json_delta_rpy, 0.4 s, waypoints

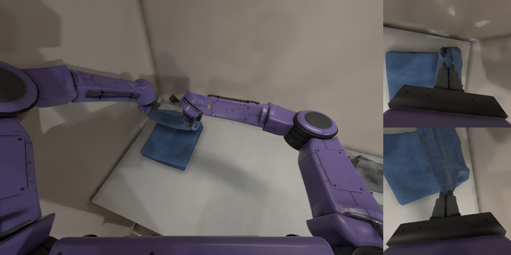R 579 6 1024, 44 4 -90, 84 -39 39, 7. L 651 204 1025, 47 13 -87, 83 -41 38, 7. Base. Head 0 52. Camera 126 0 1537, 62 0 -78, 0 -100 0

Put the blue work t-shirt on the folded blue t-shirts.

{"right": {"position": {"x": -97.8, "y": 34.6, "z": -95.7}, "rotation": {"roll": 1.7, "pitch": 5.8, "yaw": 1.0}, "grip": 0.04}, "left": {"position": {"x": -97.2, "y": 34.8, "z": -96.2}, "rotation": {"roll": 1.7, "pitch": 5.5, "yaw": 1.7}, "grip": 0.04}, "base": {"forward": 0.1, "left": 0.0, "turn_left": 0.0}, "head": {"pan": 0.1, "tilt": 0.0}}
